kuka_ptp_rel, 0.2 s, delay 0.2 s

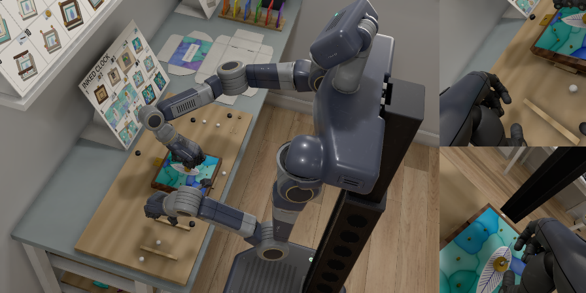R joints -5 71 -80 43 93 -111 -139, 444 -1 89, 1 0 -100, -99 -16 -1, 19, tips 17 23 106, 17 71 108, 6 44 74, -10 40 66, -21 39 60. L joints 14 8 3 113 23 -92 -35, 436 225 94, 0 0 -100, -91 42 0, 19, tips 17 -23 106, 17 -71 107, 6 -43 74, -10 -40 66, -22 -39 60. Torso joints 608. Base. Camera 95 982 1330, 16 -65 -74, -95 -30 6

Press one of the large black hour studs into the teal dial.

R: PTP_REL {A1 -0.69, A2 -1.11, A3 -0.21, A4 -1.72, A5 -0.92, A6 1.16, A7 -1.39}
R: GRIP(19.6)
L: GRIP(19.3)
